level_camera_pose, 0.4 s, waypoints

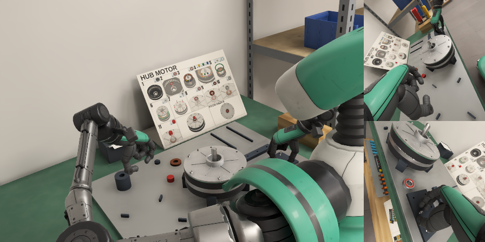R 265 702 995, -3 100 1, -96 -3 29, 19, tips 15 30 125, 24 64 125, 7 64 125, -10 40 66, -21 39 60. L -159 551 802, 1 100 0, -62 0 -79, 16, tips 17 -25 106, 17 -69 108, 6 -44 74, -10 -40 66, -21 -39 60. Base. Camera 742, -4 46 88, 100 9 0
R566675499497600501404497529019t500500500i500500500m500500500r500500500l500500500 L460638451501600500438500421016t500500500i500500500m500500500r500500500l500500500 B500500500

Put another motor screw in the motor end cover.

R566676499497600501404497529008t500506500i500494500m500495500
